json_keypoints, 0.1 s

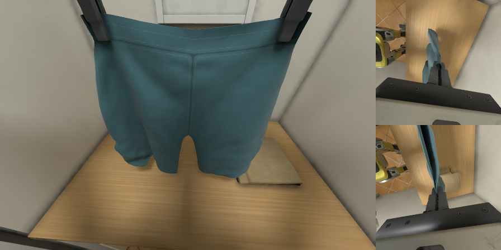R 405 -151 548, 14 0 -99, 99 0 14, 3. L 407 175 547, 14 0 -99, 99 -1 14, 4. Base. Head 3 40. Camera 125 4 565, 76 4 -64, 5 -100 0
{"right": {"points": [388.8, -150.9, 667.0, 393.8, -150.6, 546.5, 416.8, -150.5, 549.7]}, "left": {"points": [390.4, 175.4, 666.0, 418.7, 175.4, 548.8, 395.1, 175.6, 545.5]}, "base": [0.0, 0.0, 0.000], "head": [0.049, 0.700]}

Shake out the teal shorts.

{"right": {"points": [388.4, -150.9, 667.3, 395.2, -150.7, 547.1, 415.0, -150.7, 549.9]}, "left": {"points": [390.1, 175.6, 666.5, 419.4, 175.5, 549.4, 394.0, 175.7, 545.9]}, "head": [0.050, 0.698]}
